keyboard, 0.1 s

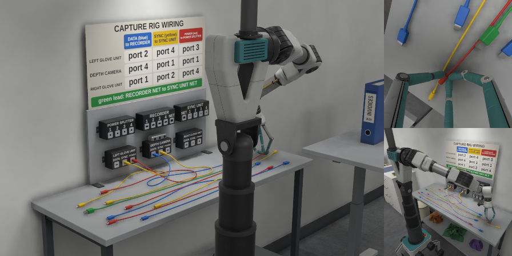R 339 820 2619, 25 96 10, -76 13 64, 4, tips 0 -13 198, 4 4 196, -4 5 197. Base. Camera 843, 0 26 97, 100 -1 0

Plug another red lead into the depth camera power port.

> d4 r2 s4 z9
